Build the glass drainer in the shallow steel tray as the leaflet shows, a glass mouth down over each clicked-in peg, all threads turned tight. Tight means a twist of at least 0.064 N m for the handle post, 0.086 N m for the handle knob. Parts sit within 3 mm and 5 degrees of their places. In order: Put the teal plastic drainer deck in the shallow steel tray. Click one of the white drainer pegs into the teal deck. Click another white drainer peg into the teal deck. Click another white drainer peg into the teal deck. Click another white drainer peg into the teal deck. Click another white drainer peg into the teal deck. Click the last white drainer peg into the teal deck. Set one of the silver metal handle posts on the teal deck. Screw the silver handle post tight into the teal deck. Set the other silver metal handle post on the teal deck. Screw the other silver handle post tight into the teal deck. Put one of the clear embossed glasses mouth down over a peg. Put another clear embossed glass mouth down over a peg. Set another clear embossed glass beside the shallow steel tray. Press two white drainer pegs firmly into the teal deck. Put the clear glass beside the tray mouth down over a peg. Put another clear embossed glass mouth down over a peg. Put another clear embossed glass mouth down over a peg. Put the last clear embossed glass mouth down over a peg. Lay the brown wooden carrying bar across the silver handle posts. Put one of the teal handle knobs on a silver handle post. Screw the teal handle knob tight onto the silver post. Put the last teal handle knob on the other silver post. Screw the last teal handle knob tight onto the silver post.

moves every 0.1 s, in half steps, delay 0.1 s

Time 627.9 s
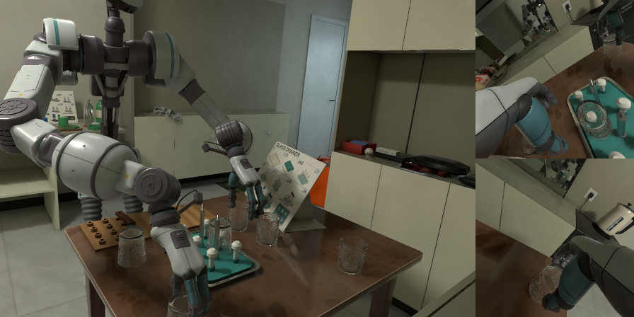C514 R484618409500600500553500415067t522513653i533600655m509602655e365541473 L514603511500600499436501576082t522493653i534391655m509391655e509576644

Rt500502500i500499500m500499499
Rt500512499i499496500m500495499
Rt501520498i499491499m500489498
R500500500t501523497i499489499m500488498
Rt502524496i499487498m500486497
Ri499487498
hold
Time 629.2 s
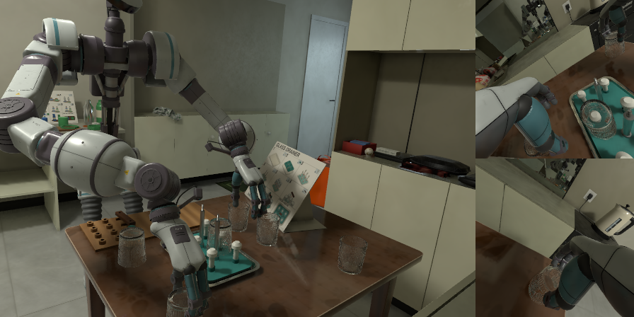C514 R484612410500600500553500415063t522515653i534598654m509599654e362539472 L519602512500600499437501578082t522493653i534391655m509391655e512572648

R496452561 L577482532500512500500
R495448576500496500500e466486489 L581480531500510500500
R494448585e468486488 L571482528501508502500
R493448587501496502500e475488490 L561486523500508500500
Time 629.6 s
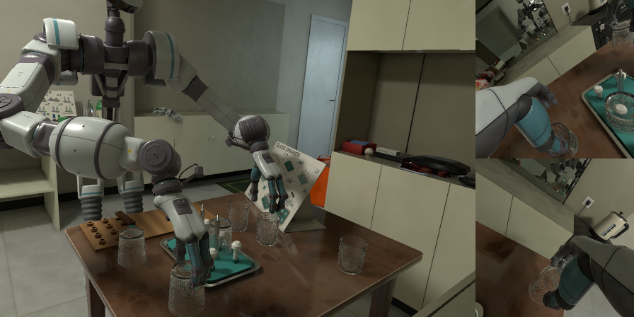C514 R483602424500600499555499416063t522515653i534598654m509599654e354536469 L536598518500600500443500582082t522493653i534391655m509391655e519563656

R492452592e480492492 L543492519500506500500
R494448591503496501500e485490495 L532490512500504500500
R496446591e490488495 L515494505
R493448589503498501500e496490495
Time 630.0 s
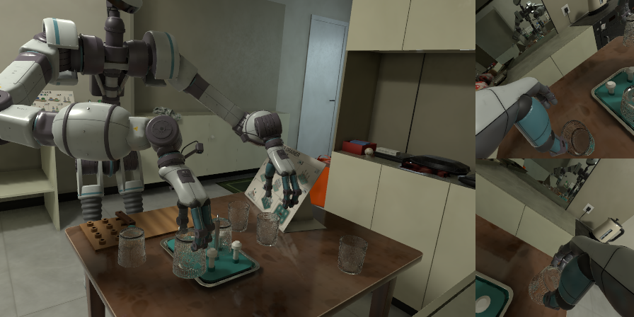C514 R482591443500600499557499418063t522515653i534598654m509599654e350535468 L545596522500600500447500585082t522493653i534391655m509391655e521559658

R493448589503496501500e501490496
R493448589e505488496 L500500500
R494446591501496502500e511486496
R495448593e516488498
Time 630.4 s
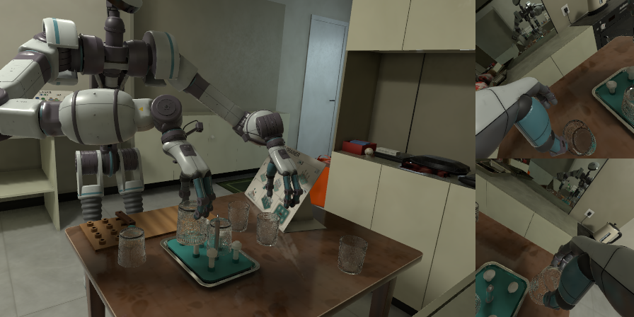C514 R481580462501600499558499419063t522515653i534598654m509599654e350533467 L545596522500600500447500585082t522493653i534391655m509391655e521559658

R497448592501496502500e521488499
R495454589503496501500e523490500
R494490574e520506503
R497524556e514520510
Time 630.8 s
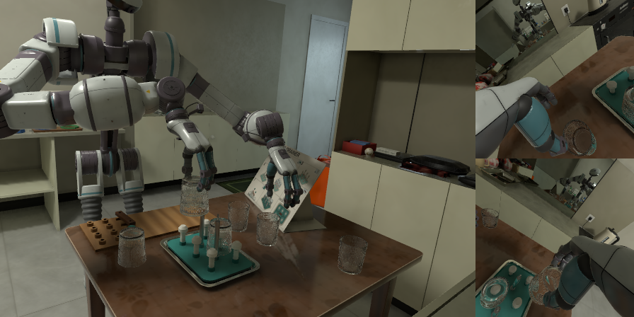C514 R479571481501600499560499420063t522515653i534598654m509599654e354532467 L545596522500600500447500585082t522493653i534391655m509391655e521559658

R499542532501498502500e506524511
R501536510e501516508
R500524500e499510503
Re500502500
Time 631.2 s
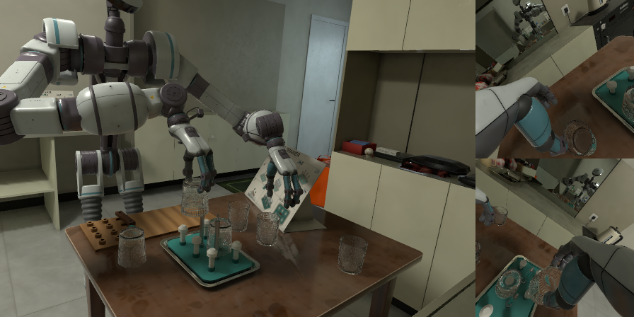C514 R479579487500600499561500421063t522515653i534598654m509599654e354536469 L545596522500600501447500585082t522493653i534391655m509391655e521559658

hold
hold
hold
hold
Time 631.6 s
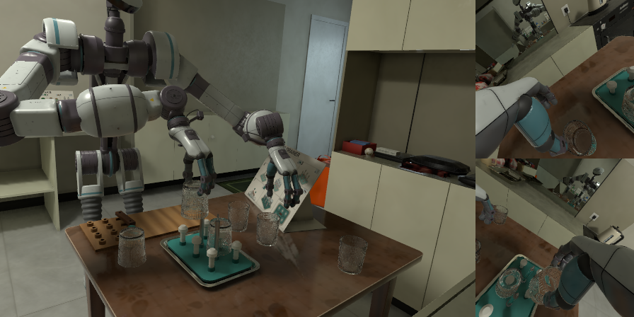C514 R479579487500600500561500421063t522515653i534598654m509599654e354536469 L545596522500600500447500585082t522493653i534391655m509391655e521559658

L500502500
hold
hold
hold
R506520506
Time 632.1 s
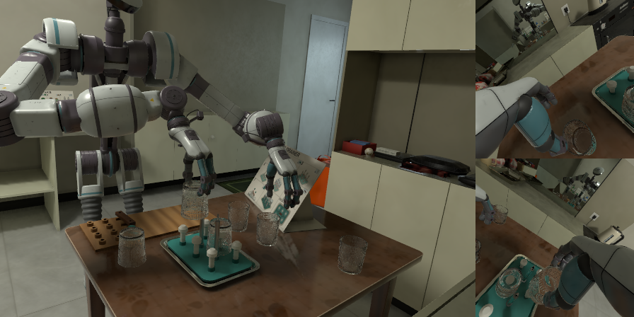C514 R479579487500600500561500421063t522515653i534598654m509599654e354536469 L545596522500600500447500585082t522493653i534391655m509391655e521559658

R512544511501500502500
R513562512
R512564509499500503500e509526514
R506572504e503526514
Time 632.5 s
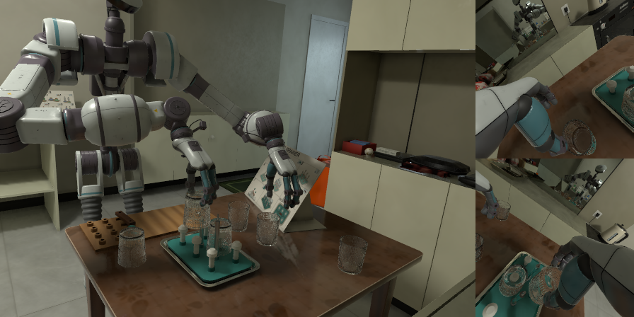C514 R482591489498600500561501421063t522515653i534598654m509599654e357542472 L545596522500600500447500585082t522493653i534391655m509391655e521559658

R501574502e495530515
R498576501t502525497e491534516
R498570501e493532515 L498500501
R500556500e494524513
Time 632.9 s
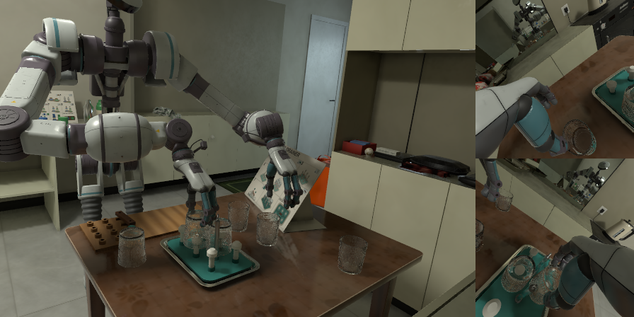C514 R482607489498600500561501421063t522515653i534598654m509599654e356548475 L545596522500600500447500585082t522493653i534391655m509391655e521559658

R500540500e496516508
R500518500e497508503
Re498504501
hold
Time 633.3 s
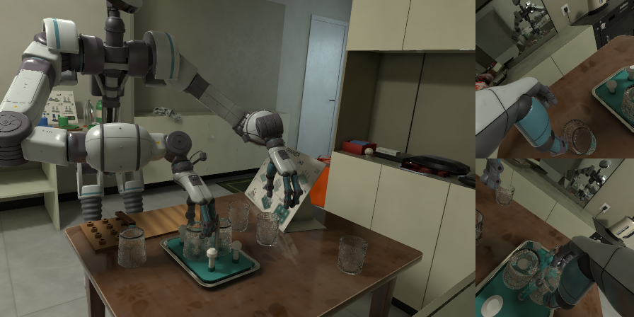C514 R482613489498600500561501421063t522515653i534598654m509599654e356551476 L545596522500600500447500585082t522493653i534391655m509391655e521559659

hold
R500502500
R499504498
R499506496
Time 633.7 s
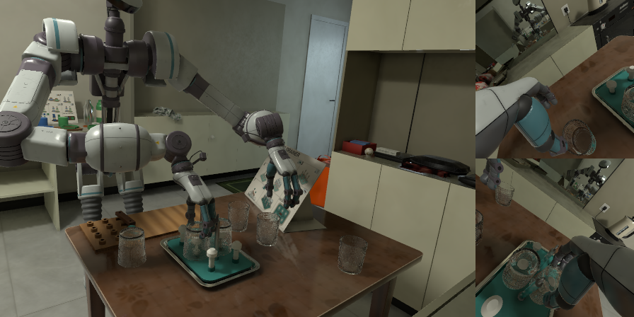C514 R482613489498600500561501421063t522515653i534598654m509599654e356551476 L545596522500600500447500585082t522493653i534391655m509391655e521559659

R499506496
R500506500
R500508500
R500508500
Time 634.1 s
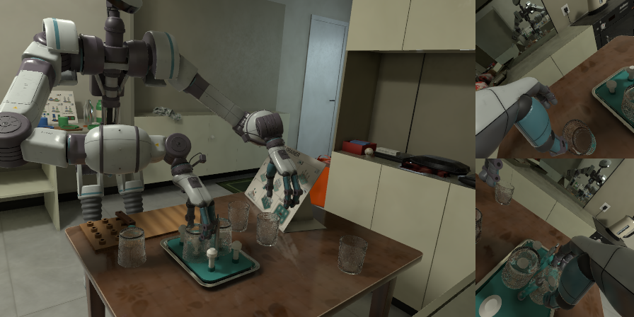C514 R482614489498600499561501421063t522515653i534597654m509599654e355551477 L545596522500600500447500585082t522493653i534391655m509391655e521559659

R500498500
hold
hold
hold
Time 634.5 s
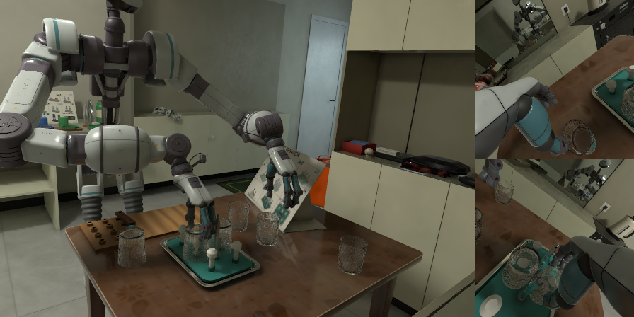C514 R482614489498600500561501421063t522515653i534597654m509599654e355552477 L545596522500600500447500585082t522493653i534391655m509391655e521559659

hold
hold
R500500500t501519498i499491499m500491498 L519502489500492500500t500502500i500497500m500498500
Rt500506500i500497500m500497500 L541504477500484500500t500506500i500494500m500495500
R500498500t500499500i500501500m500501500 L561506463500476500500t500509500i500491500m500491500
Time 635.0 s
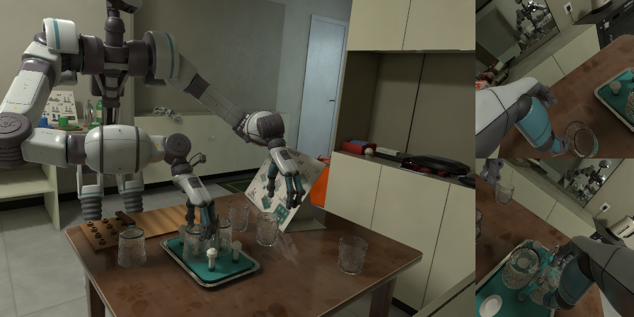C514 R482614489498600499561501421064t522514653i534598654m509599654e355552477 L549597520500600500442500582086t522495653i534389655m509389655e521561655

L578506456500470500500t500508500i500492500m500492500
R500498500i500501500m500501500 L586506448500466500500
Rt500499500i500501500m500501500 L589506447499464498500
R500498500t500498500i500503500m500503500 L591508446499462498500
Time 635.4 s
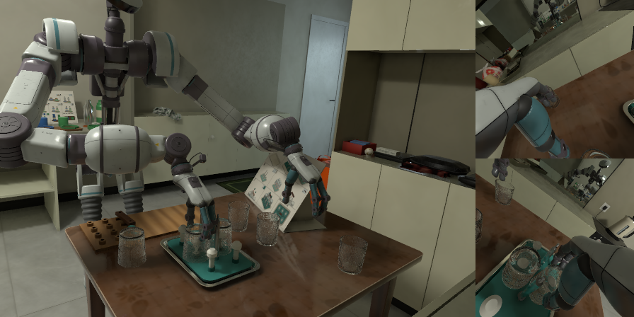C514 R482614489498600499561501421068t522512653i534599654m509601655e355551477 L566598509498600500424499565102t521503653i534381655m509381655e520565637

R499494498t500494500i500507500m500506500 L592508448501462497500
R497476499t500493500i500509500m500507500 L589508447501464496500
R492460496t499496500 L588508448501464496500
R476458485 L577508454501466496500
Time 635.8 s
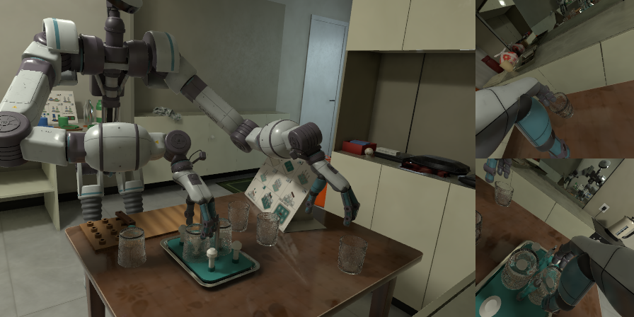C514 R481609489498600499561500421082t522506653i534608654m509608655e355550476 L586599497498600501409498542102t522503653i534381655m509381655e519563615

R458468472e457478479 L559512464499472496500
R442482463t500501500e438478480 L534524477499484496500
R437494459e428482483 L516530490
R446498466e439488490 L506520498
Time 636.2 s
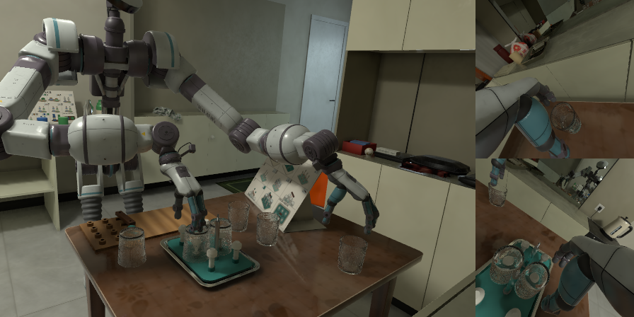C514 R470605481499600499561500421082t521507653i534609654m509609655e342546472 L595603491499600500405499530102t522503653i534381655m509381655e518561603

R462500477e458492494 L503510501
R481500488e478494497
Re493498498
hold
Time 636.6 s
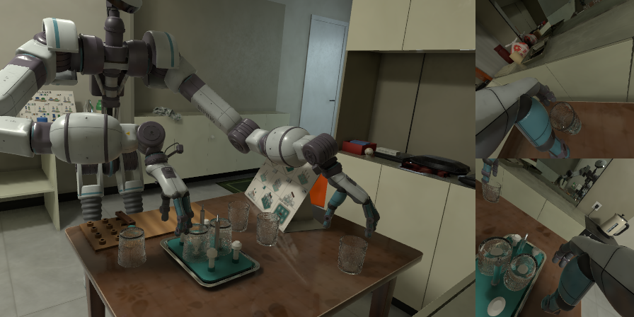C514 R465605478499600500561501421081t521507653i534609654m509609655e336545471 L595605491500600500405500530102t522503653i534381655m509381655e517561604

hold
hold
hold
L498498501
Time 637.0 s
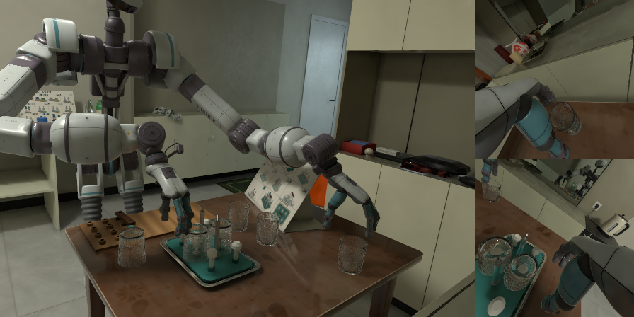C514 R465605478498600500561501421081t521507653i534609654m509609655e337545471 L595605491500600500405500530102t522503653i534381655m509381655e517562604

L500498500
hold
hold
hold
L509514495
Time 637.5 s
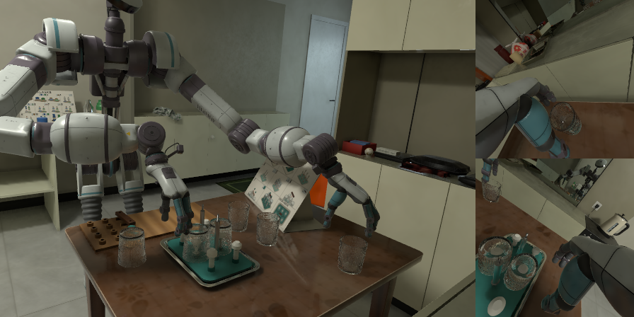C514 R465605478498600500561501421081t521507653i534609654m509609655e337545471 L595604491500600500405500530102t522503653i534381655m509381655e517562604

L519528489
L524538485
L522540484501500497500
L516540490
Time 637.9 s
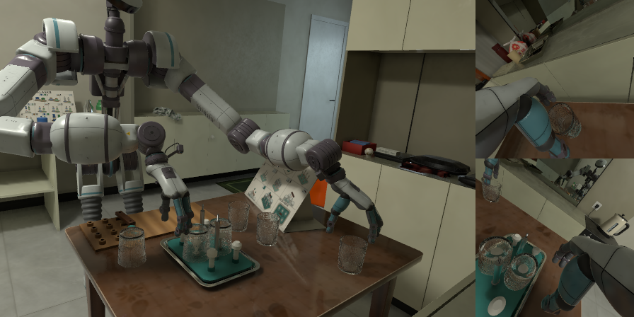C514 R465605478498600499561501421081t521507653i534609654m509609655e337545471 L599610489499600500405499530102t522503653i534381655m509381655e516560598

L505538496
L500534500
L501528502
L501518502
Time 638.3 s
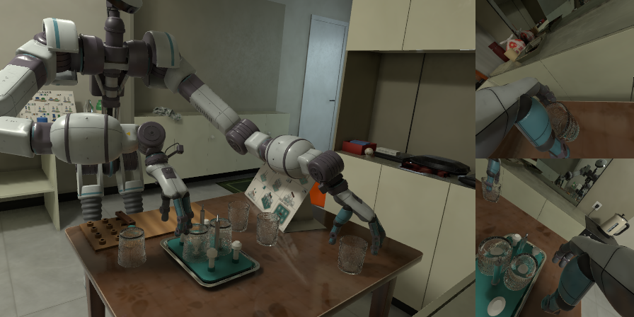C514 R465605478498600499561501421081t521507653i534609654m509609655e337545471 L601618488500600501405500530102t522503653i534381655m509381655e515561596

hold
hold
Lt500499500m500501500
Lt500495500i500504500m500505500
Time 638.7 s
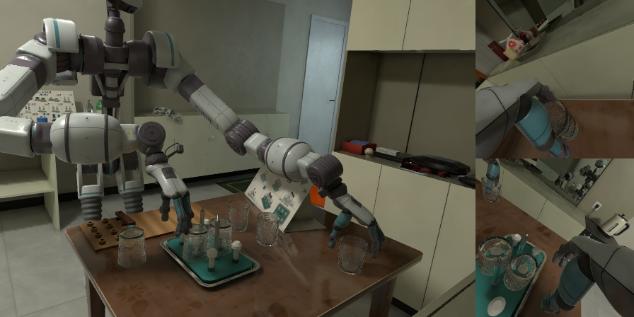C514 R465605478498600500561501421081t521507653i534609654m509609655e337545471 L601620488501600500405500530102t522503653i534381655m509381655e514562596

Lt500492500i500507500m500508500
Lt500490500i500510500m500511500
Lt500490500i500510500m500511500
Lt500490500i500510500m500511500
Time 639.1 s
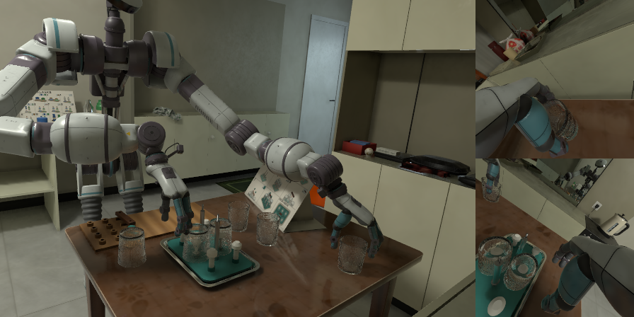C514 R465605478498600500561501421081t521507653i534609654m509609655e337545471 L601620488501600500405500530080t522492653i534391655m509392655e514562596

Lt500491500i500510500m500505500
Lt500503500i500504500m500505500
Lt500498500i500501500m500503500
Lt500488500i499504500m500506499
